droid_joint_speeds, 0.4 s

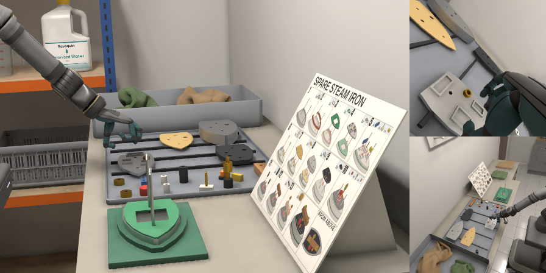R joints -28 9 -6 129 -88 15 105, 472 130 58, 12 0 -99, 99 0 12, 29, tips 13 11 91, 13 68 91, 5 37 62. Torso joints 464. Base. Camera 454 -1470 467, 14 96 -24, 99 -15 -4

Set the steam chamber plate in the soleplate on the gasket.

[-0.01, 0.13, 0.00, 0.02, -0.55, 0.00, 0.59, 0.64, 0.000, 0.000, 0.000, 0.000, 0.000, 0.000, 0.000, 0.000, 0.000, 0.000, 0.000, 0.000, 0.000]
